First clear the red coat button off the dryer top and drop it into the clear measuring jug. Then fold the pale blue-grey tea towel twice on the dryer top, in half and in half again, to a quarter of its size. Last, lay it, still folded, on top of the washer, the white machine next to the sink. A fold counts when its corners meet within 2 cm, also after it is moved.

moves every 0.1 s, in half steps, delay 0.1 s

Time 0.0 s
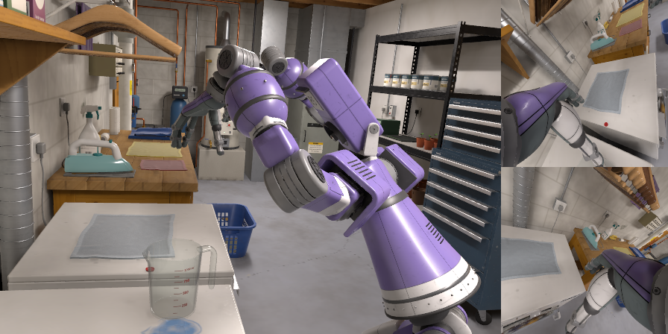C513 R494542593500600500417500556096t515488623i521606624m504606625r487607622e566529622 L474548496500600500583500444096t515512623i521394624m504394625r487393622e525551438

hold
Lm500502500
Li498500500m500519499r500511501
Li496500500m500544485r500542494
Li495500500m501556462r502564467
Lm502542456r503552448
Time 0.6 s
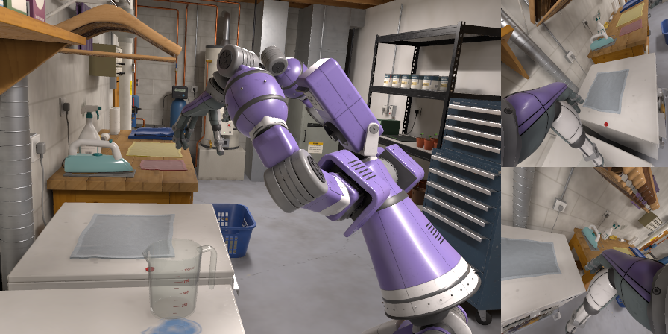C513 R494542593500600500417500556096t515488623i521606624m504606625r487607622e566529622 L474548496500600500583500444086t515512623i518395624m504426618r487421620e525551438

Li498500500m502519468r503525455
Lr501504475
Lm501501493
Li499501500m500500495r500499496
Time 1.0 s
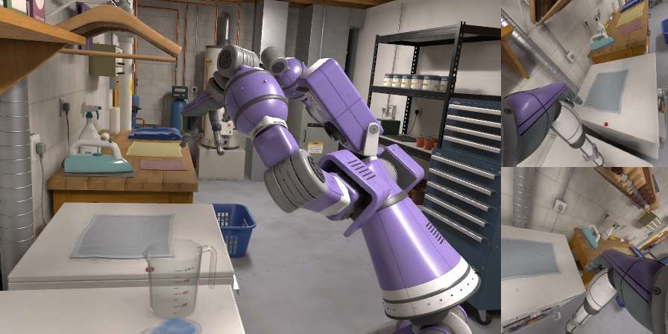C513 R494542593500600500417500556096t515488623i521606624m504606625r487607622e566529622 L474548496500600500583500444071t515512623i516395624m506456579r490460569e525551438

L493518504500492500500t500494501i499506501
L481546506500482500500t500489501i500511501
L468578511500470500500t500488501i500514499
L458600513500460500500t500489499i500514493
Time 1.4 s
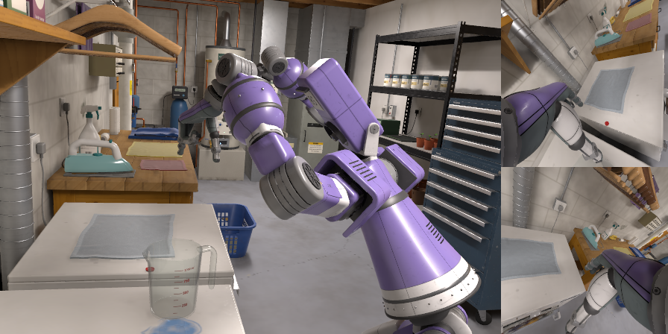C513 R494542593500600500417500556096t515488623i521606624m504606625r487607622e566529622 L472555497500600500588500452059t515504624i515404625m506456574r490459566e523554438

L453610518500456500500t500489493i500513485e421622540
Re500504500 L449614521500454500500t500487486i501512485e439608540
L451620519500450500500t500489484i501510490e483564516
L454620514498450500500t501491488i501503496e504522499
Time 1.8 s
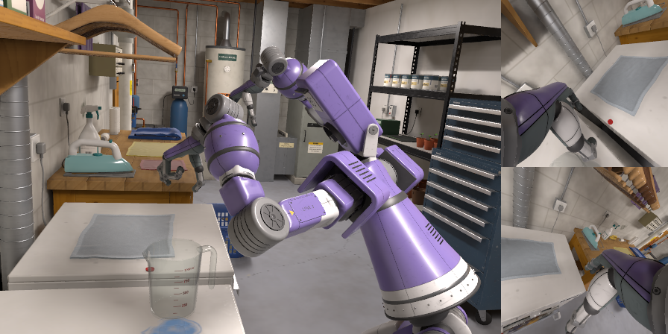C513 R494542593500600500417500556096t515488623i521606624m504606625r487607622e566529622 L461579501500600501599500483034t516488615i516422610m506456574r490459566e510577444

L452616516498454500500i500502499e500504500
L448620517500458500500i500503499e488518513
L448618517500468502500t500497500i500501500
L451616519500482502500t500495499i501505498m500500499r500500499
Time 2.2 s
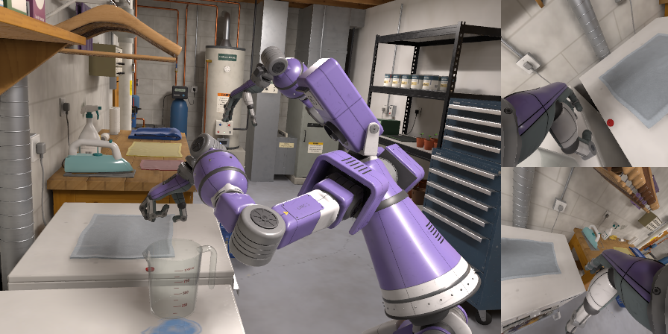C513 R494542593500600500417500556096t515488623i521606624m504606625r487607622e566529622 L451604504500600500599500516025t516482606i516426608m506456574r490459566e509581445

L457608518500490500500t500499500i500501500m500501500r500501500
L466582512t500498499i500503499m500500499
L479552507t500494498i501507498m500500497r500500497
L490522502t500501500i500500501m500499500r499500500
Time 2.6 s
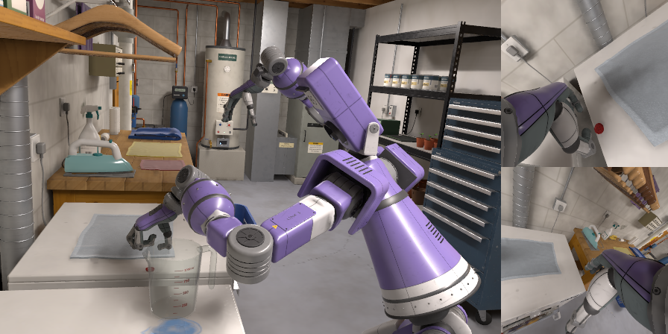C513 R494542593500600500417500556096t515488623i521606624m504606625r487607622e566529622 L442624507501600500597499522021t516479606i517429607m506457574r490460566e507594450

L498504500t500501501m500500501
Lr500500502
hold
Li500499500e497484497
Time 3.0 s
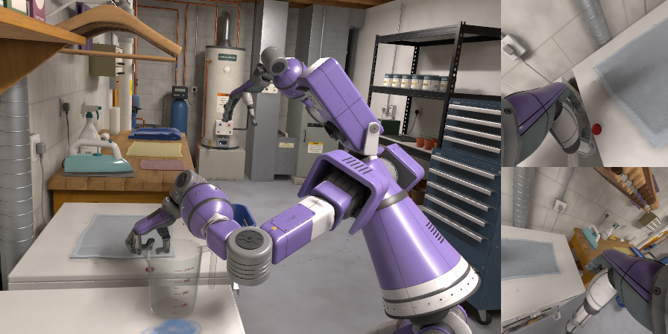C513 R494542593500600500417500556096t515488623i521606624m504606625r487607622e566529622 L442625507500600500598500522021t516478606i517429608m506456574r490460566e507596451

Le497460488
L498498500e497448486
Le498454490
L500500500500500500500e499464494
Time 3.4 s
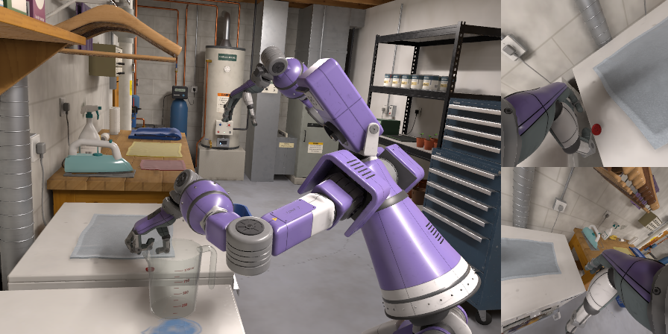C513 R494542593500600500417500556096t515488623i521606624m504606625r487607622e566529622 L442625507500600500598500522021t516478607i517428608m506456574r490460566e506589449

Le501472494
Le499474496
hold
L500498498e500482498
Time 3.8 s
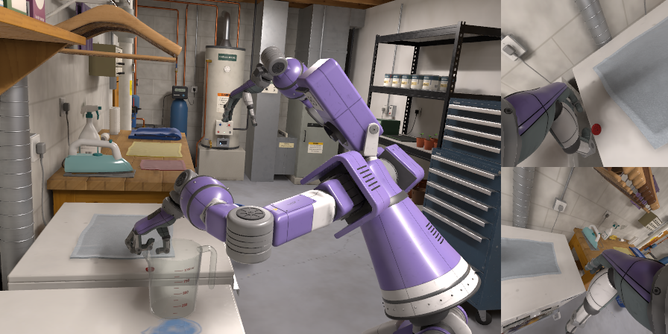C513 R494542593500600500417500556096t515488623i521606624m504606625r487607622e566529622 L442625508500600500598500522021t516478607i517428608m506456574r490460566e506582448

Le500482498
hold
Le498488498
hold
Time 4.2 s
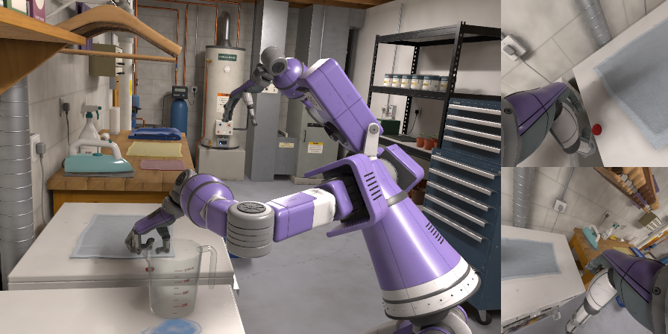C513 R494542593500600500417500556096t515488623i521606624m504606625r487607622e566529622 L442625507500600500598500522021t516478607i517428608m506456574r490460566e506579448

Le498486498
hold
Le498488498
hold
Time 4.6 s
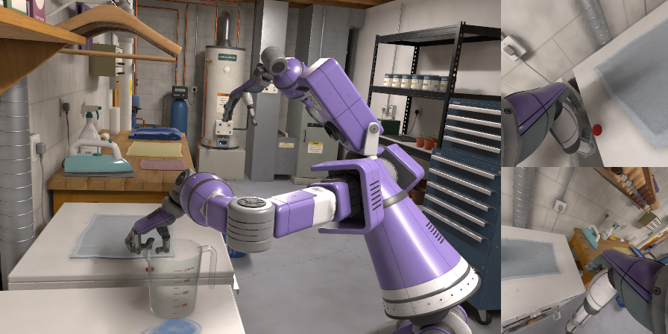C513 R494542593500600500417500556096t515488623i521606624m504606625r487607622e566529622 L442625507500600500598500522021t516478607i517428608m506456574r490460566e506577448

Re500500498 Le500486500
hold
Re500500498 Le500484500
hold
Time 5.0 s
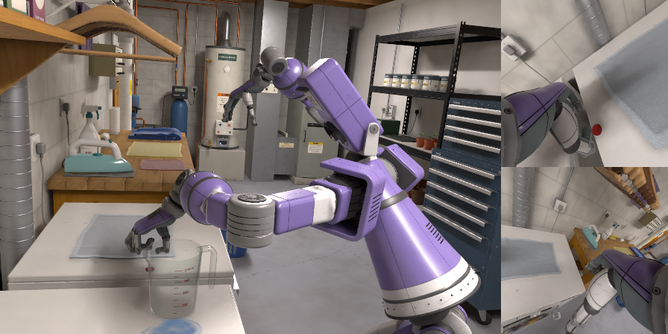C513 R494542593500600500417500556096t515488623i521606624m504606625r487607622e566529622 L442625507500600500598500522021t516478607i517428608m506456574r490460566e506575448

Re500500500 Le500486502
hold
Re500500500 Le500484502
hold
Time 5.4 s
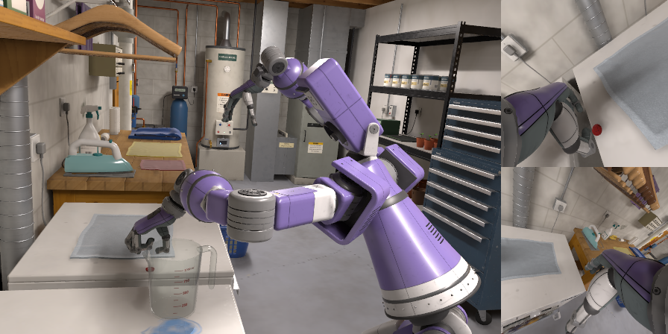C513 R494542593500600500417500556096t515488623i521606624m504606625r487607622e566529622 L442625507500600500598500522021t516478607i517428608m506456574r490460566e506572448

Re500500500 Le500484502
hold
hold
hold
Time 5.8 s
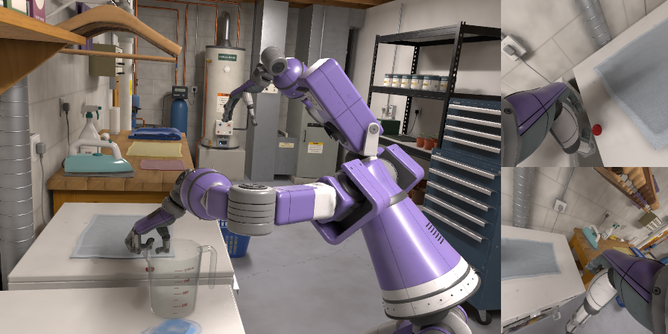C513 R494542593500600500417500556096t515488623i521606624m504606625r487607622e566529622 L442625507500600500598500522021t516478607i517428608m506456574r490460566e506569448

hold
L502522502
L502544502
L502550502e495514503
Re500504500 L502544502e497516503
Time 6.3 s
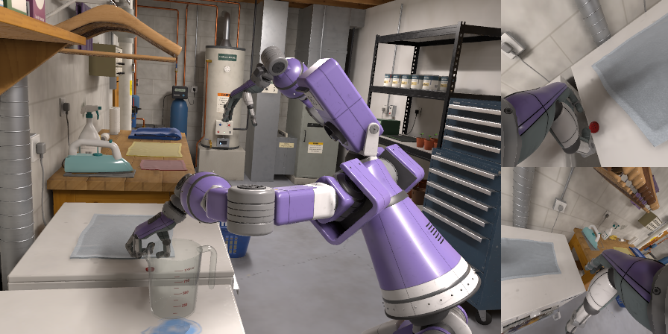C513 R494542593500600500417500556096t515488623i521606624m504606625r487607622e566529622 L442630508500600500598500522021t516478607i517428608m506456574r490460566e505570449

L502534500e495510503
L500524500e495504503
L500520500e495506503
L500518500e497506503
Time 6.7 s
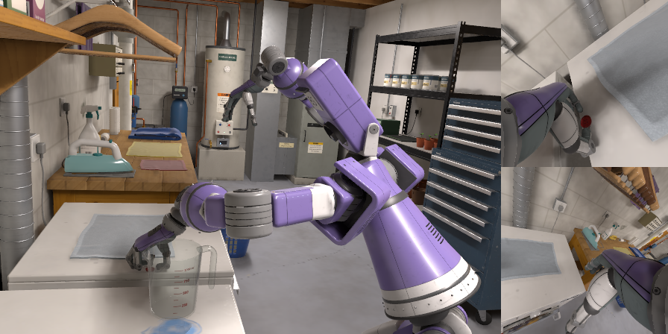C513 R494542593500600500417500556096t515488623i521606624m504606625r487607622e566529622 L442637508500600500598500522021t516478607i517428608m506456574r490460566e505572449

L502518500e496504501
Le496502501
Lt501500501
hold
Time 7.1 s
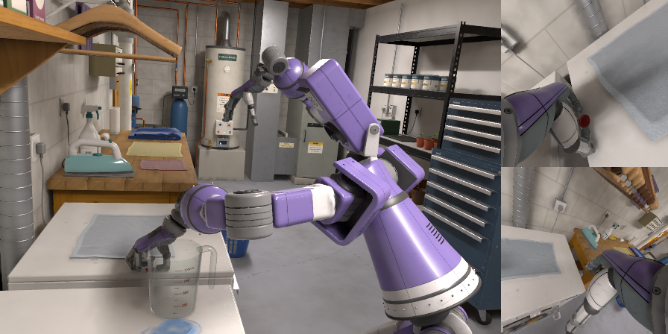C513 R494542593500600500417500556096t515488623i521606624m504606625r487607622e566529622 L442638508499600500597501522021t516478605i517428606m506456574r490460566e504573449

Lt501498501i500502502
L500510500t501496501i500504501
L500506500
L502504500i500504501
Lt501497500i500504501
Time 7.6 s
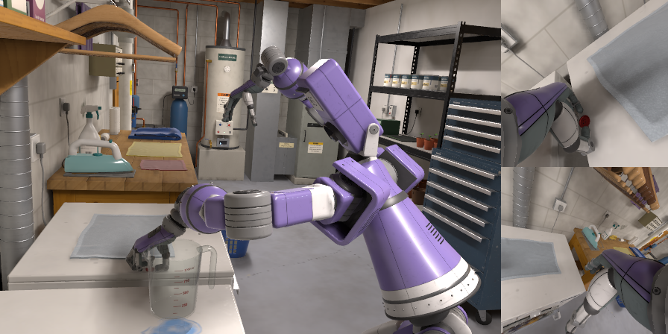C513 R494542593500600500417500556096t515488623i521606624m504606625r487607622e566529622 L442638508500600500597500522017t516476606i517431607m506456574r490460566e504573449

Li500504501
Lt501497500i501504501
Li501504501
Lt500497501i500504501
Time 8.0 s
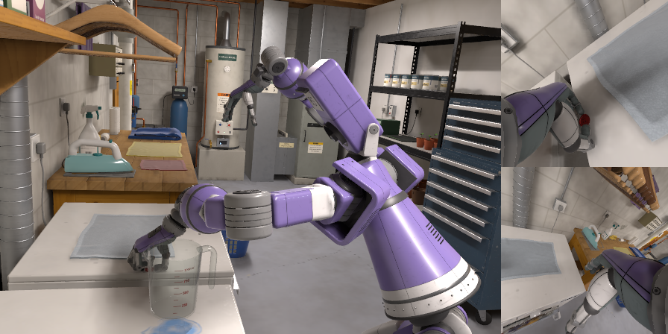C513 R494542593500600500417500556096t515488623i521606624m504606625r487607622e566529622 L442638508500600500597500522011t517473606i518435607m506457574r490460566e504573449

Lt500497500i500504500
Lt500500499i500501500
Lt500498498i500503498m500500498r500500498
Lm500500497r500500497
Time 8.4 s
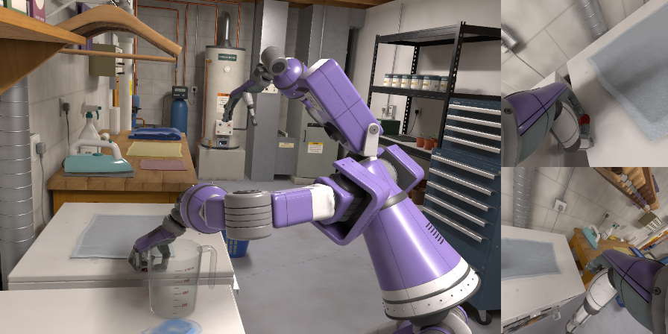C513 R494542593500600500417500556096t515488623i521606624m504606625r487607622e566529622 L442638508500600500598500522010t517472606i518437607m506457574r490460566e505573449

Lt501496499m500500497
Li501504499m500500497r500500497
L500496498m500500497r500500497
L500486498m500500497
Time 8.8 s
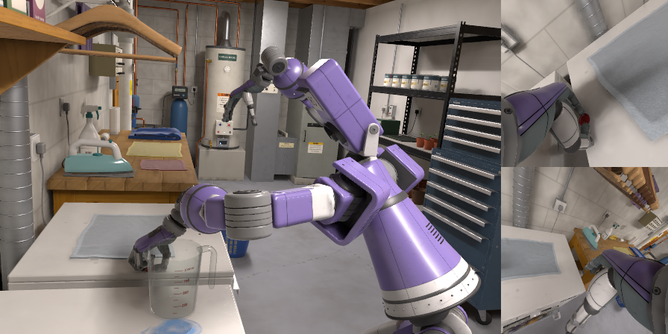C513 R494542593500600500417500556096t515488623i521606624m504606625r487607622e566529622 L442638508500600500598500522009t518470606i518437607m506456570r490460563e504573449

L500480500t500496499i501506499m500500497r500500497
L500480500
L500488500t500495498i501506498m500500497r500499497
hold
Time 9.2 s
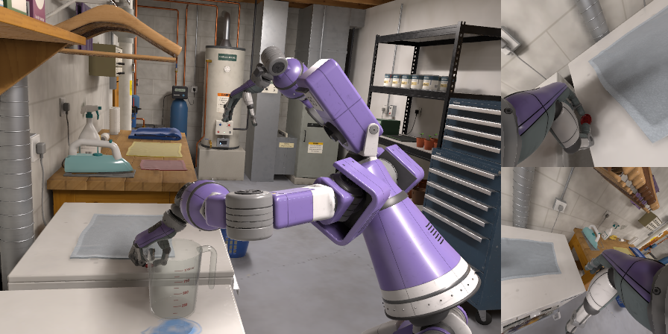C513 R494542593500600500417500556096t515488623i521606624m504606625r487607622e566529622 L442634508500600500598500522008t518470607i518438608m506456567r490460559e505572449

Lt500494497i501507497m500499497r500499498
hold
L500496500
L500474500r500499499
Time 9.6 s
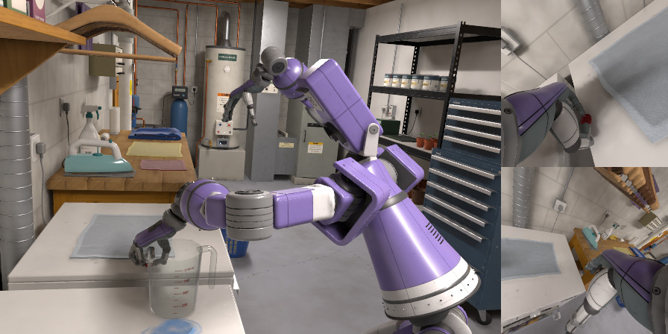C513 R494542593500600500417500556096t515488623i521606624m504606625r487607622e566529622 L442634508500600500598500522008t518470607i518438608m506455563r490459557e505572449

L500450500
L500426500
L500414500
L500408500e496494501
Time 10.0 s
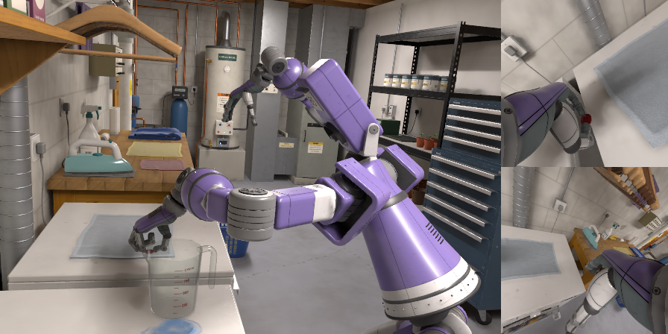C513 R494542593500600500417500556096t515488623i521606624m504606625r487607622e566529622 L442622508500600500598500522008t518470607i518438608m506455563r490458556e506572448

L500406500e495492503
L503408495e493488508
L507410486e497490503
L520424461
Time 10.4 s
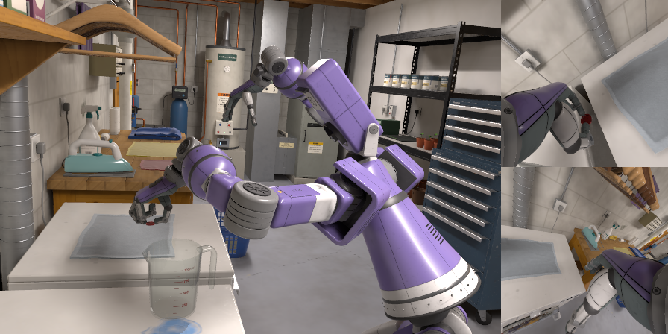C513 R494542593500600500417500556096t515488623i521606624m504606625r487607622e566529622 L443602507500600500598500522008t518470607i518438608m506455563r490458556e506570448

L535440433
L545456415
L550472409
Re500500500 L551490403e573534449
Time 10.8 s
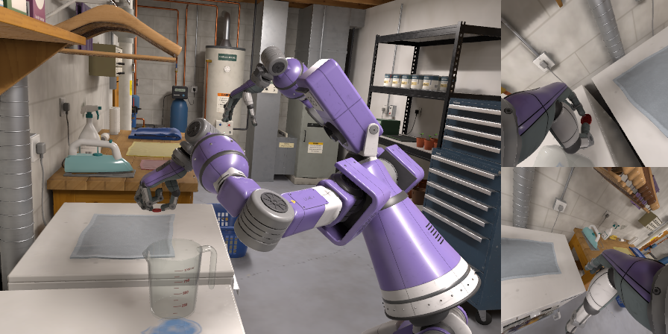C513 R494542593500600500417500556096t515488623i521606624m504606625r487607622e566529622 L451590493500600500598500522008t518470607i518438608m506455563r490458556e512572442

L551504403e583530447
L546512412
L539514426
L529522445
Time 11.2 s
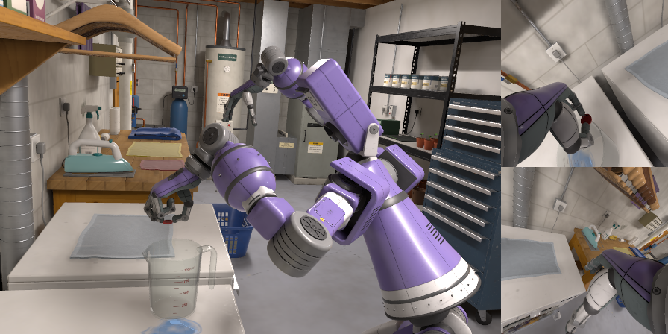C513 R494542593500600500417500556096t515488623i521606624m504606625r487607622e566529622 L461591473500600500598500522008t518470607i518438608m506455563r490458556e529579432

L520528461
L513532475
L510532479
L506520489
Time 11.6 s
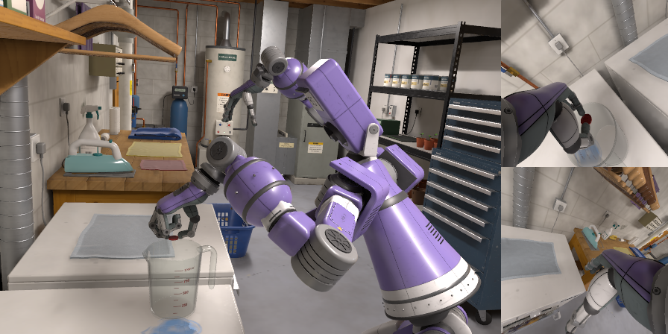C513 R494542593500600500417500556096t515488623i521606624m504606625r487607622e566529622 L465597465500600500598500522008t518470607i518438608m506455563r490458556e540584428

hold
L500502500
hold
Lt500496498i501506497r500499500
Lt500499499i500502499r500499500
Lt500501500i500499500r500501500
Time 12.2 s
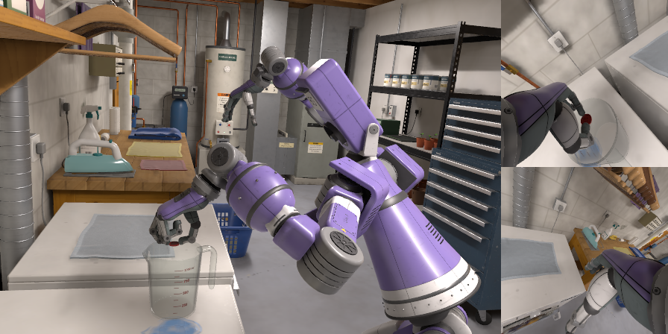C513 R494542593500600500417500556096t515488623i521606624m504606625r487607622e566529622 L466599464500600500598500522008t518470607i518438608m506455563r490457556e543584428

Lt500502500i500498500r500501500
Lt500503500i500497500
Lt499506501i499494500m500501504r500501503
Lt499508501i499491500m500501507r500501505
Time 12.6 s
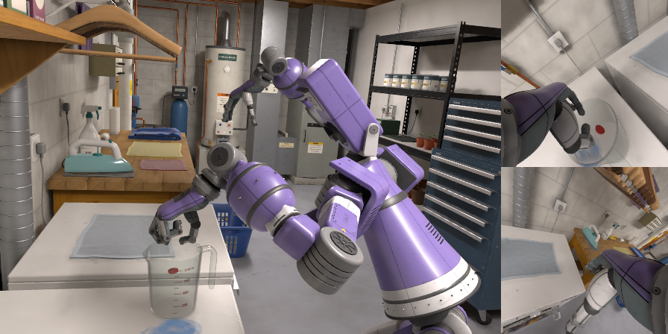C513 R494542593500600500417500556096t515488623i521606624m504606625r487607622e566529622 L466599464500600500598500522011t518472607i518436608m506455563r490458556e543584428

Lt499506500i499493499m500501507r500501505
Lt500503499i499496499m500500506r500501506
Lm500500504r500501505
Lm500500503
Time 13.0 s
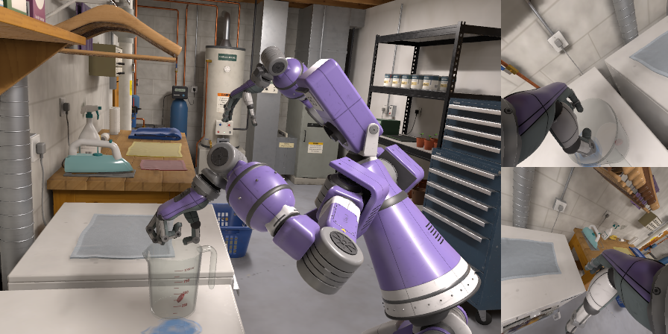C513 R494542593500600500417500556096t515488623i521606624m504606625r487607622e566529622 L466599464500600500598500522022t517479607i517428608m506457571r490459562e543584428

Lr500500502
L500496500
L500476500e486504503
L500456500e477498505
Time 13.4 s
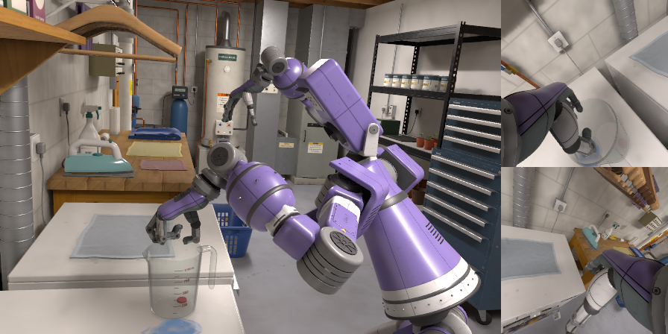C513 R494542593500600500417500556096t515488623i521606624m504606625r487607622e566529622 L466598464500600500598500522022t517479607i517428608m506457574r490460566e542584428

L500448500e475484506
L500452500e484474501
L500472500
hold
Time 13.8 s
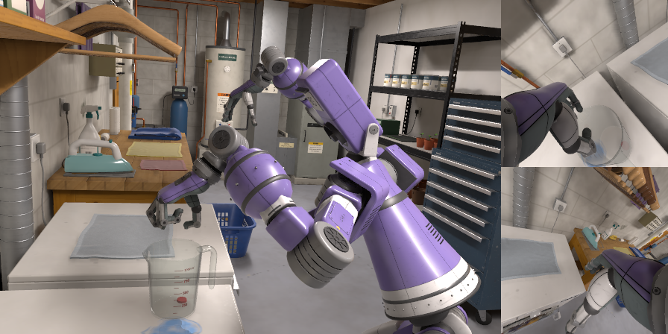C513 R494542593500600500417500556096t515488623i521606624m504606625r487607622e565529622 L466589464500600500598500522022t517479607i517428608m506457574r490460566e538582429

hold
hold
L500500502
Lt500501504i500496506m500500505r500500501
Lt501510513i500486515m499497521r500502513
